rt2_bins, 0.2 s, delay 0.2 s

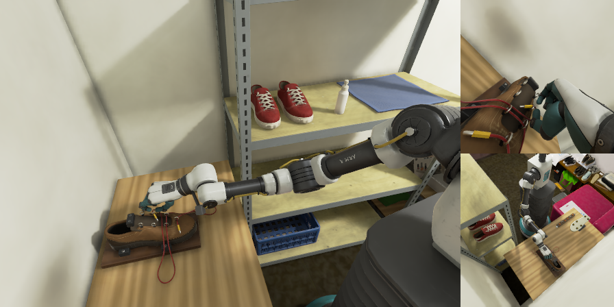R 594 -542 110, 49 -26 -83, 86 -3 51, 3, tips 17 34 106, 18 61 108, 6 43 72, -10 40 65, -21 39 59. Base. Camera 501 34 734, -26 -74 -62, -93 37 -6

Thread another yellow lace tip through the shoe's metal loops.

0 127 130 130 114 145 113 247 128 128 128 128 128 128 128 129 129 128 128 128 128 128 128 128 128 128
